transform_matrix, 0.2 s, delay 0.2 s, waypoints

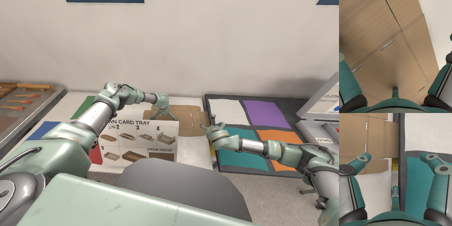R 518 -162 897, 68 -5 -73, -23 -96 -15, 116, tips 0 -66 147, 57 33 147, -57 33 146. L 651 169 816, 35 4 -93, 93 12 36, 142, tips 0 109 127, 98 -56 127, -96 -55 128. Base. Head 12 50. Camera 101 16 1505, 63 13 -77, 21 -98 0
right matrix: 0.691 -0.232 0.685 0.518 -0.270 -0.961 -0.054 -0.162 0.671 -0.147 -0.727 0.897; gripper: 0.116; thumb: 0.000 -0.066 0.147; index: 0.057 0.033 0.147; middle: -0.057 0.033 0.146
left matrix: -0.128 0.927 0.353 0.651 0.992 0.121 0.041 0.169 -0.005 0.355 -0.935 0.816; gripper: 0.142; thumb: 0.000 0.109 0.127; index: 0.098 -0.056 0.127; middle: -0.096 -0.055 0.128
base: 0.000 0.000 0.000
head: 0.208 0.873

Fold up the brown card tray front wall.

right matrix: 0.689 -0.241 0.684 0.518 -0.277 -0.959 -0.059 -0.162 0.670 -0.149 -0.728 0.897; thumb: 0.000 -0.067 0.147; index: 0.058 0.033 0.147; middle: -0.058 0.033 0.146
left matrix: -0.143 0.924 0.354 0.649 0.990 0.133 0.052 0.174 0.001 0.358 -0.934 0.810; thumb: 0.000 0.110 0.127; index: 0.091 -0.055 0.130; middle: -0.095 -0.056 0.128
base: 0.000 0.000 -0.001
head: 0.206 0.872
